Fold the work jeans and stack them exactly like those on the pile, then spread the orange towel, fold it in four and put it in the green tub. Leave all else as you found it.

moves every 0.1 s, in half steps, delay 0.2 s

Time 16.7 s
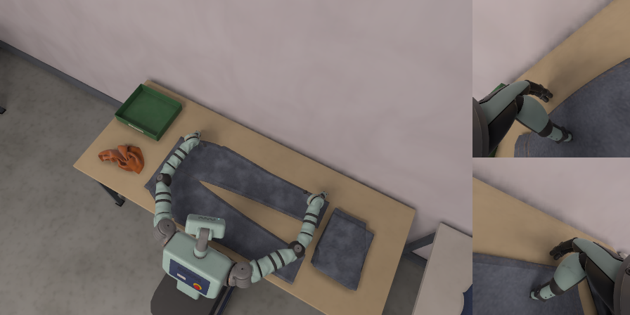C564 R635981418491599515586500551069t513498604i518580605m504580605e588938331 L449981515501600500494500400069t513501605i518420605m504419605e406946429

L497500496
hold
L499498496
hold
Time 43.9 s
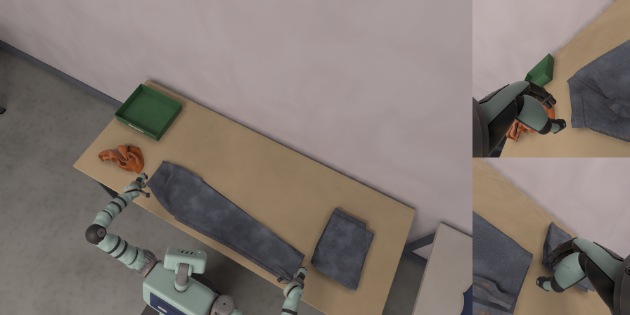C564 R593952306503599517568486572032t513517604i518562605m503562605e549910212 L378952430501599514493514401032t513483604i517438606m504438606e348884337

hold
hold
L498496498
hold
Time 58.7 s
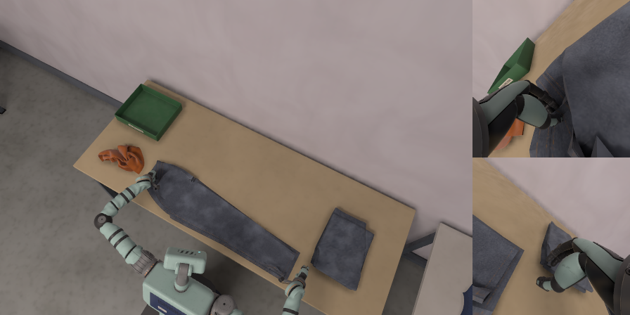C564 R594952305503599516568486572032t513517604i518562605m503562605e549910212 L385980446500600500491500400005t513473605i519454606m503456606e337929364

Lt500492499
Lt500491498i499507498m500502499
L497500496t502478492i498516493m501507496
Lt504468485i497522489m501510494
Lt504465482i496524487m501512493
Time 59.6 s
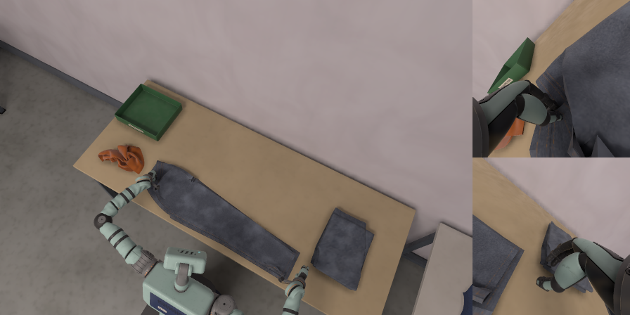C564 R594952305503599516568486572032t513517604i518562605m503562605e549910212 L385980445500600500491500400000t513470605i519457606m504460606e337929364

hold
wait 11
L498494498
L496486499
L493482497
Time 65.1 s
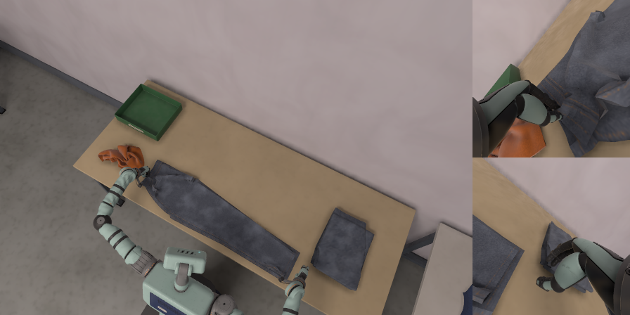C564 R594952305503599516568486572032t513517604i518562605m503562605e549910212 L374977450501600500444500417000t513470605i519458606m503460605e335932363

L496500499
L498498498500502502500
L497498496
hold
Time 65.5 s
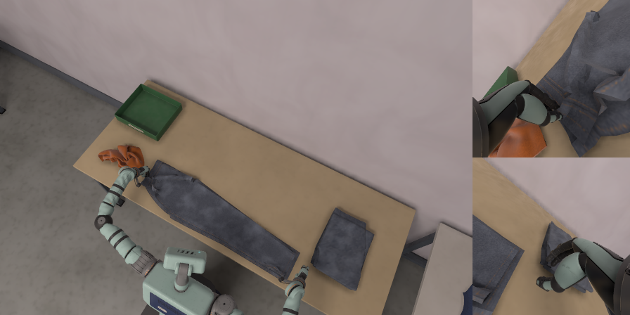C564 R594952305503599516568486572032t513517604i518562605m503562605e549910212 L373977451500600500441500420000t513470605i519458606m503460605e336934364

hold
R492500500t500498500i500502500m500502500
R482504502498496500500
R470510504496492501500
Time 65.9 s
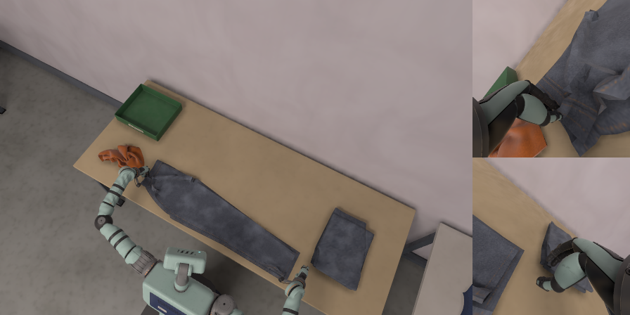C564 R593952306503599516568486572033t513517604i518562605m503562605e549910212 L373978451500600500440500420000t513470605i519458606m503460605e336934364

R462514506494492499500
R458520507492490500500
R457524507492488502500
R460528504492486502500
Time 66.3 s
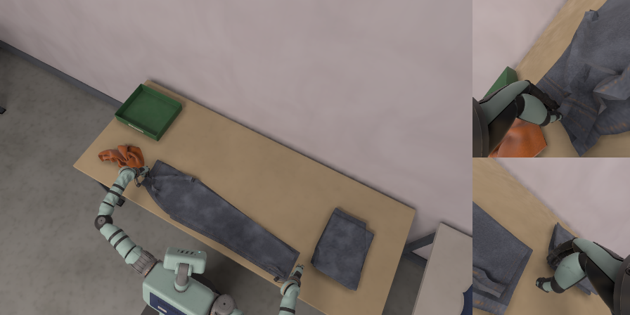C564 R586956307502599512564489576036t513515604i518564605m503564605e549909212 L373978451500600500440500420000t513470605i519458606m503460605e336934364

R466532503492486502500
R470534502492488502500
R476534501494488501500
R482536500494490501500
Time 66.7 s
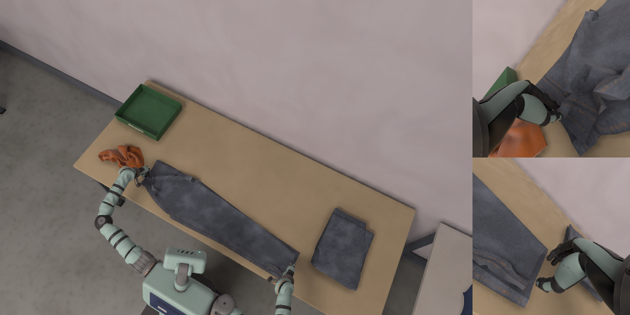C564 R578964308501600506556495583036t513515604i518564605m503564605e550909214 L373978451500600500440500420000t513470605i519458606m503460605e336934364

R484540499494492501500e515508513
R487540499496494501500e515510513
R493534497496494501500
R495526497 L499496496
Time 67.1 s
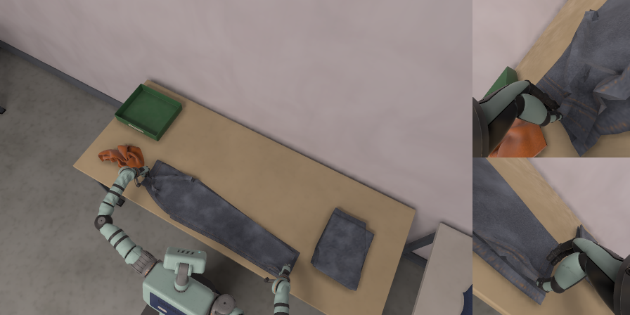C564 R574973308500600502550498586036t513515604i518564605m503564605e553910216 L373978451500600500440500420000t513470605i519458606m503460605e336934364

R497518496498498500500
R497508496
hold
hold
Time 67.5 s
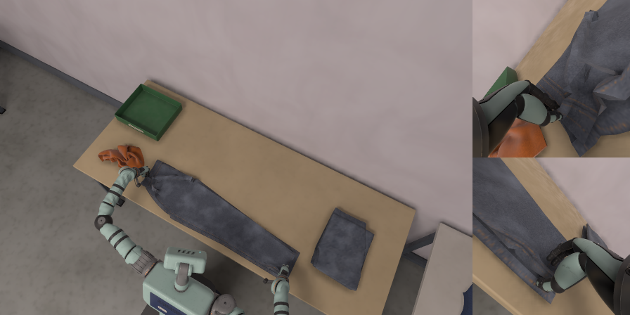C564 R573978308500600500548500588036t513515604i518564605m503564605e554910217 L373978451500600500440500420000t513470605i519458606m503460605e336933364

hold
hold
hold
R502498500
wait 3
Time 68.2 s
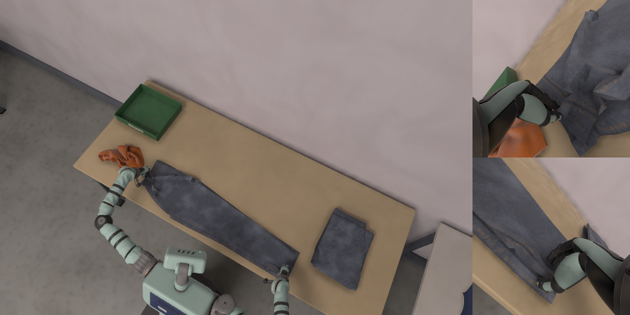C564 R574978308500600500548500588036t513515604i518564605m503564605e554910217 L373978451500600500440500420000t513470605i519458606m503460605e336933364

Rt500505500i500496500m500495500
hold
Rt500505500m500495500
Rt500504500i500497500m500495500
Rt500503500i500497500m500495500
Rt500503500i500497500m500495500
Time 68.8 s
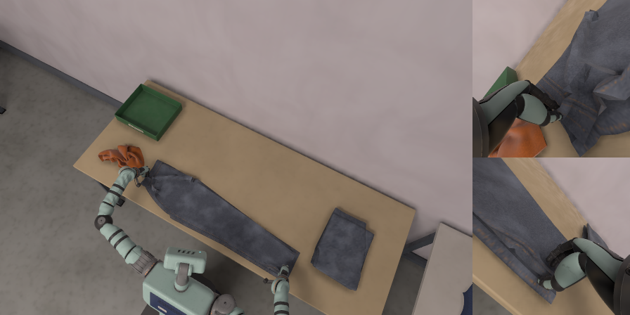C564 R574978308500600500548500588026t513520604i518560605m503558605e554910217 L373978451500600500440500420000t513470605i519458606m503460605e336933364

Rt500503500i500497500m500495500
Rt500504500i500497500m500495500
Ri500497500m500495500
Rt500504500i500497501m500495500
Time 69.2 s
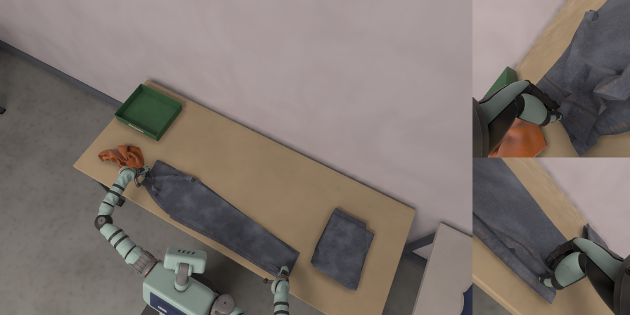C564 R574978308500600500548500588018t513523604i518556605m503552605e554910217 L373978451500600500440500420000t513470605i519458606m503460605e336933364

Rt500504500i500497501m500495500
Rt500504500i500496500m500495500
Rt500504500i500494500m500494500
Rt500504500i500494500m500494500
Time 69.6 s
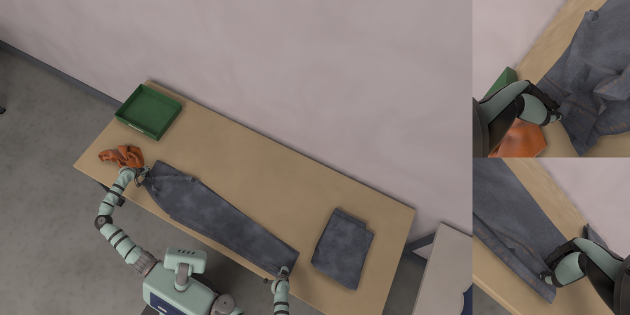C564 R574978308500600500548500588009t513528604i518553606m503546606e554910217 L373978451500600500440500420000t513470605i519458606m503460605e336933364

Rt500504500i500494500m500494499
Rt500505500i500493499
Rt500506500i500493499
Rt500502499i500493498
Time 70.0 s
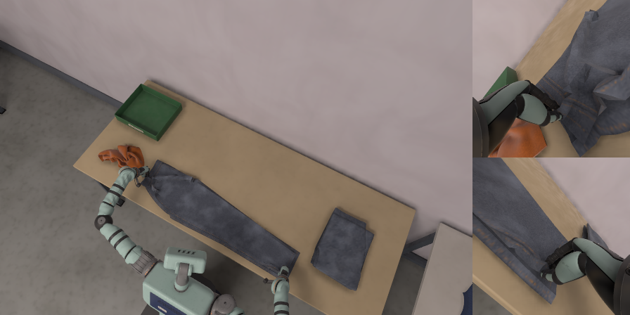C564 R574978308500600500548500588001t513530605i518547606m503542607e554910217 L373978451500600500440500420000t513470605i519458606m503460605e336933364

Rt500504498
Rt501517494i498491496m501492496
Rt503529488i497485493m502488494
Rt504536482i497480489m502486492
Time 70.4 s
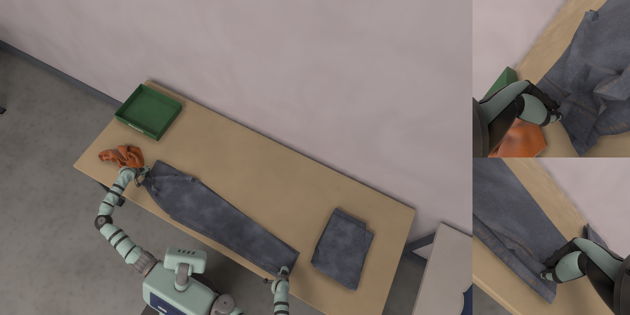C564 R574978308500600500548500588000t513529605i519542605m503542607e554910217 L373978451500600500440500420000t513470605i519458606m503460605e336933364

hold
hold
hold
hold
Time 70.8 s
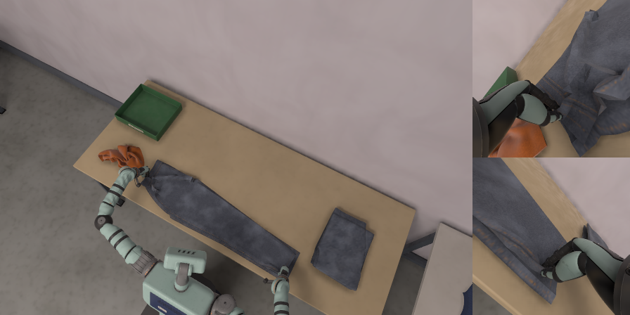C564 R574978308500600500548500587000t513533605i518543606m503539606e554910217 L373978451500600500440500420000t513470605i519458606m503460605e336933364

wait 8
R501496496502500498500
R503494493
R504492489502500500500
R507492486504500497500
R509492484505500497500
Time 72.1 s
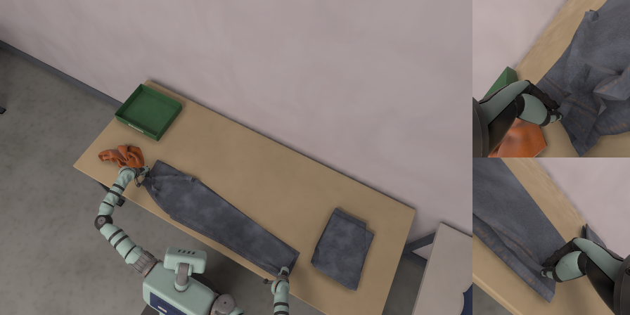C564 R574977307501600501548499587000t513533605i518543606m503539606e553909216 L373978451500600500440500420000t513470605i519458606m503460605e336933364

R509490482505500497500
R509490482504500497500
R509492484504500497500
R507492486
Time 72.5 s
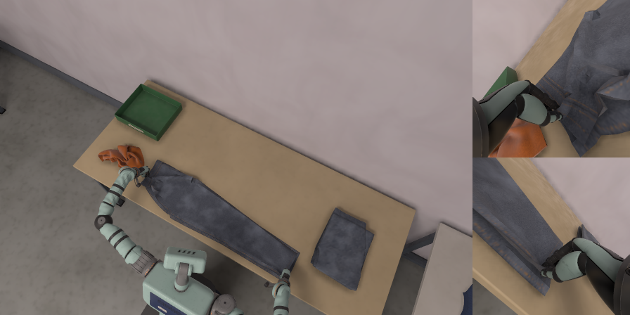C564 R576976304503600505548494587000t513533605i518543606m503539606e549909213 L373978451500600500440500420000t513470605i519458606m503460605e336933364

R504494491
hold
hold
hold
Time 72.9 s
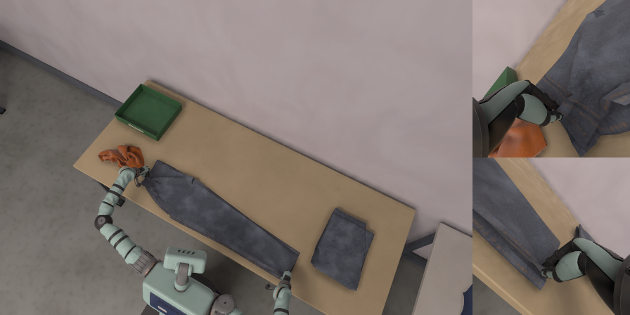C564 R577975302504600506548493587000t513533605i518543606m503539606e548908211 L373978451500600500440500420000t513470605i519458606m503460605e336933364

R501496496502498500500
R501498494t503528485i497482491m501491494 L497498496t503471486i497520490m501508495
R498504492500500500500t501512494i499497498m500504498 L497500495t501488495i499502499m501495499
R498506492t499490499i499513500m500517499 L497502495t500508499i500486500m499484501
R500506490t499483500i499514500m500521500 L495504495t499516500i500480500m499482500
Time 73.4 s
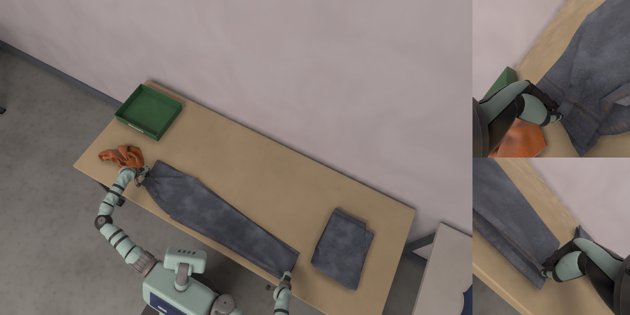C564 R577975302504600506548492588000t514533605i519543606m504540606e547908211 L373978451500600500440500420000t513470605i518457606m505460605e336934363

R500504492t499479501i499518499m500519500 Lt499519500i499481499m498482500
Rt499488501i500511500m500510500 Lt500511500i499488499
Rt500496500i500505500m500503500 Lt500504500i500496500m499495500
R500498498
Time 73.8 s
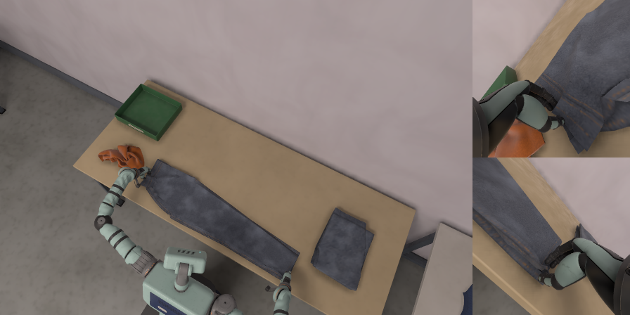C564 R577977301504600506548493587031t513517605i518560605m503562605e547908211 L372979450500600500440500420033t513484605i518438606m504439605e335934363

Li500501500
Lt500499500
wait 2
R500482498t500495500i500505500m500505500 L499482496
R500464498t500490500i500510500m500510500e494502493 L499464496
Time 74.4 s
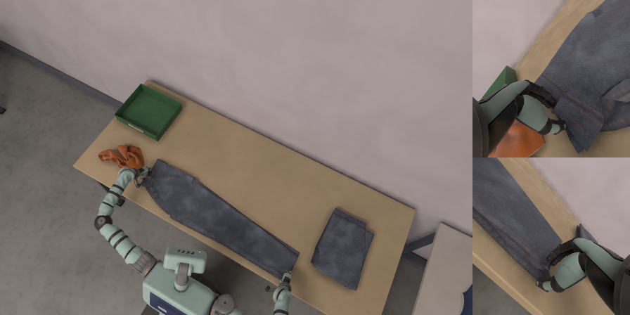C564 R577977301504600506548493587035t513516604i518563606m503563605e547908211 L372979450500600500440500420036t513485605i518436605m503436605e335934363

R500452498500502500500e494502491 L497450496
R500448498500504500500 L499444496
R502462500500514502500t500498500 L501444494502496498500
R503478504500526502500 L502452491502492498500
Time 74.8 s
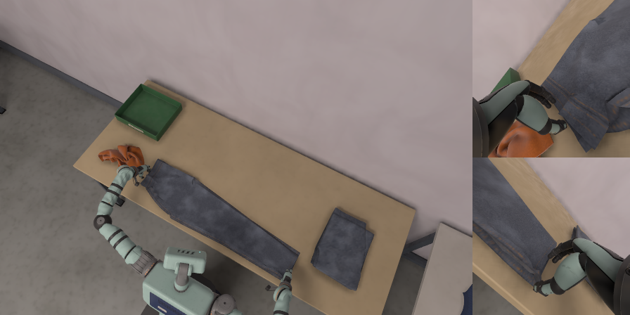C564 R577968301504600506549493587053t513507605i518572606m503572605e544908208 L372970450500600500440500420036t513485605i517436605m503436605e336929363

R503484505500530502500 L506458489500492500500
R506486509498530502500 L507460486500494500500
R509486513498530502500 L510462482500494500500e498484492
R509488514498532500500 L512466477500494500500e494502493
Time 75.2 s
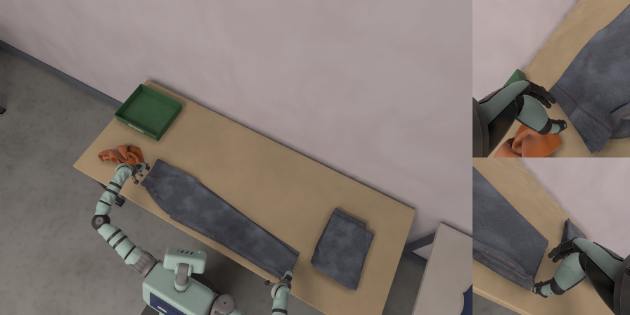C564 R578964302503600505567495574054t513506605i518572606m503573605e546906211 L374960449501600500445501417036t513485605i517436605m503436605e336921361

R509488514498532500500 L513470475500492500500
R510490516500530502500 L515474474500492500500
R510492518500530502500 L517472474500494500500
R510492518498530500500 L519474472500494500500
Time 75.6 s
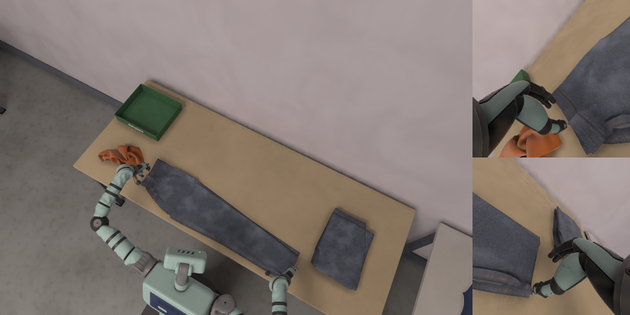C564 R580962306502600503583496556054t513506605i518572606m503573605e552907217 L377954445500600501450501413036t513485605i517436605m503436605e334924359

R511492516498530500500 L517476472500494500500
R510494516498530502500 L517478474498494500500
R510496516498530502500 L517478474498492498500
R509496514498530502500 L517478474500492498500
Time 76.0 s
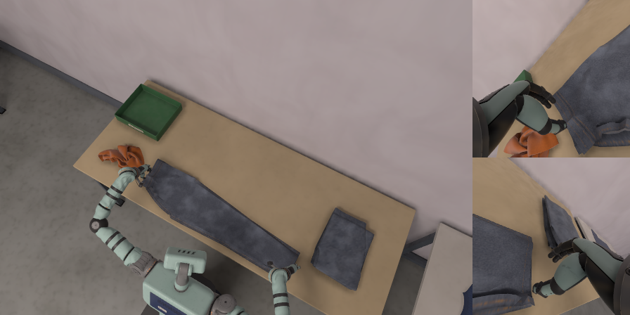C564 R582961310501600501594498535054t513506605i518573606m503573605e559909226 L381949439500600501454500411036t513485605i517436605m503436605e333926358

R507496513500530500500 L517478474500494500500
R506498509500530500500 L516476476500494500500
R504502507498530500500 L516476478500494500500
R504504507498530500500 L514476479500496500500
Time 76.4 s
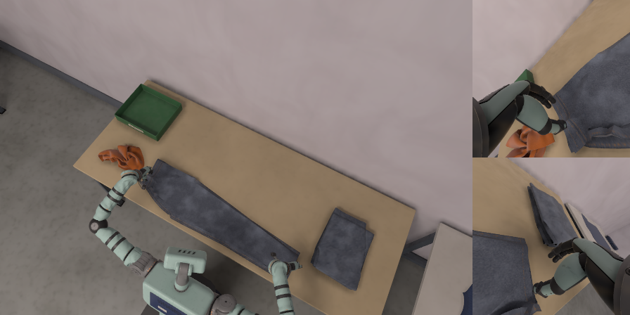C564 R584961314500600501599500512054t513506605i518573606m503573605e565913235 L385945435500600501460501409036t513485605i517436605m503436605e333926358

R504510507500530500500 L514478479500496500500
R503516505500530500500 L514478479500496500500
R503522504500530498500 L514478479498496500500
R503526504500530498500e514518538 L514478479498496498500
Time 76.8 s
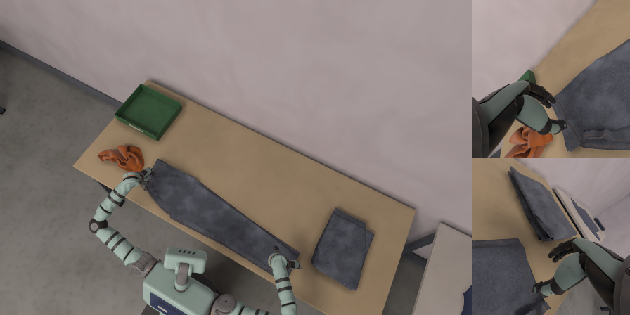C564 R585964316500600500599501489054t513506605i518573606m503573605e569917243 L388941431500600501463501407036t513485605i517436605m503436605e333925358

R503528504500532500500e512514538 L514480479500496498500
R503530504500530500500 L514482479500496500500
R502530502500526500500 L512484481500496500500
R500528502500524500500e506512527 L511486483
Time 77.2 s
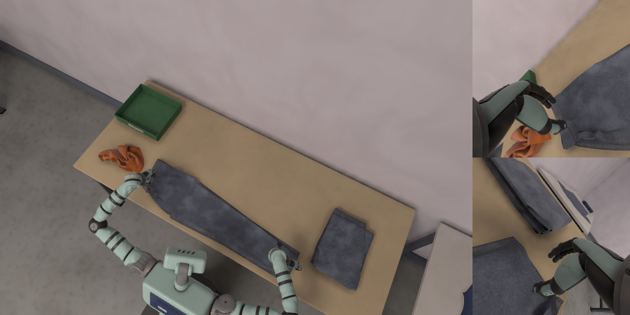C564 R586970317500600500594500465054t513506605i518573606m503573605e572921250 L391937426501600500466501406036t513485605i517436605m503436605e333922357

R500520500500518500500e503504524 L507488486500498500500
R500512500500512500500e502502518 L504490491
L503492493
hold
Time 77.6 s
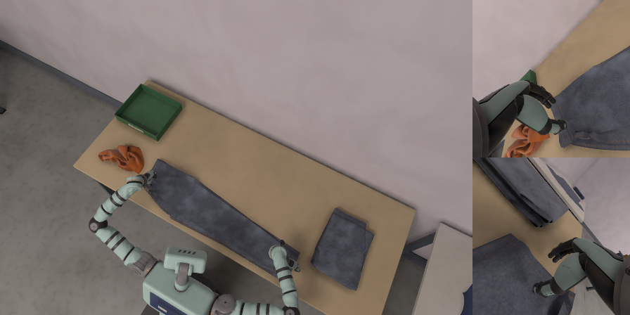C564 R586976318500600500588500452054t513506605i518573606m503573605e573922255 L393935424500600501468501405036t513485605i517436605m503436605e334922358

hold
hold
R500504498502500502500
R500510498503500504500
R500512498503500505500
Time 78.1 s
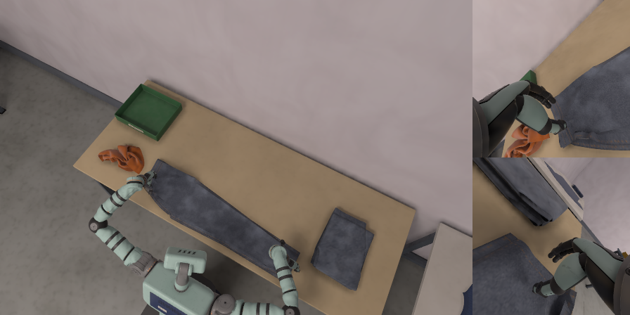C564 R586976318500600500588500452054t513506605i518573606m503573605e573922255 L394934424501600500468501405036t513485605i517436605m503436605e334922358

R502512498503500505500
R502512498503500505500
R500510498503500505500
hold
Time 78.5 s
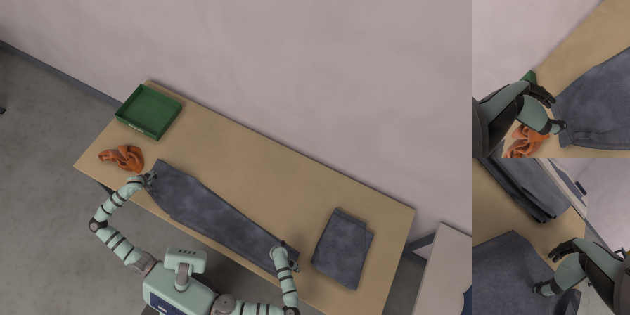C564 R586979318496600502588505452054t513506605i518573606m503573605e573923254 L394935424501600500468501405036t513485605i517436605m503436605e334922358

hold
R500498498
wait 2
R500500498
hold
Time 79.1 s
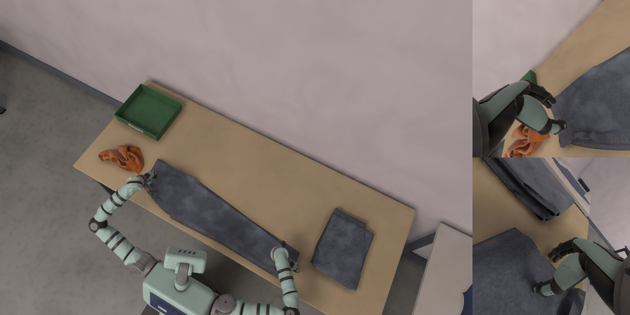C564 R586981318494600503587507452054t513506605i518573606m503573605e573924253 L394935424501600500468501405036t513485605i517436605m503436605e334922358

R500500498
R500500498
R498500498
R498500498
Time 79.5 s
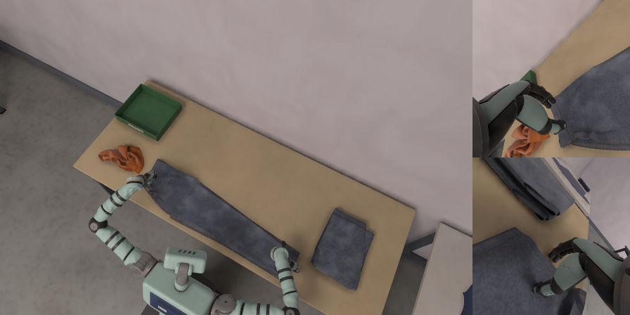C564 R586981318494600503587507452054t513506605i518573606m503573605e573924254 L394935424501600500468501405036t513485605i517436605m503436605e334922358

R500502498
hold
hold
R500502498
hold
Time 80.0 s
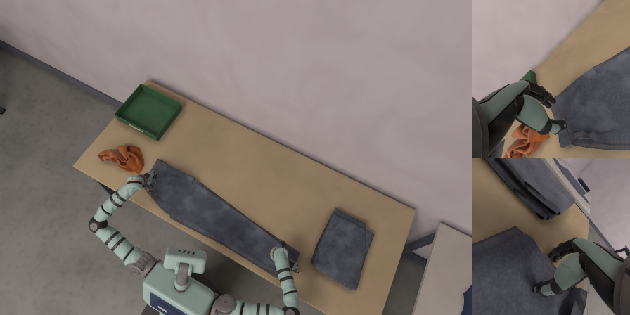C564 R586982318494600503587507452054t513506605i518572606m503572605e573924254 L393935424501600500468501405036t513485605i517436605m503436605e334922358

R500504498
hold
Ri500500499
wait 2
Rt500503500i500497500m500498500
R498502498t500505500i500494501m500495501
R496502501i500494501
R494502501t500505500i500495500m500495500
R494504501t500505500i500495500m500495500
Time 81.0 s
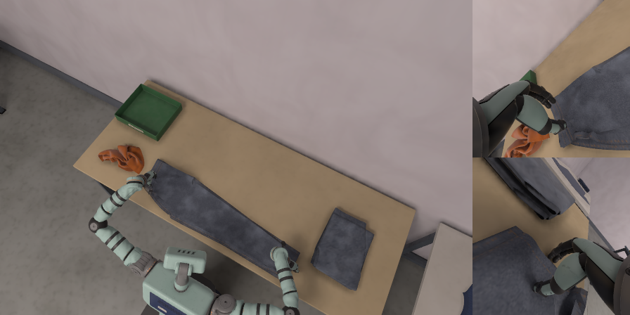C564 R586982318494600503587507452048t513508605i518568605m503570605e573924254 L393935424501600500468501405036t513485605i517436605m503436605e334921358

R494502501t500505500i500495500m500495500
Ri500495500m500495500
R496502499t500504500i500495500m500495500
R494504501t500505500i500494500m500495500
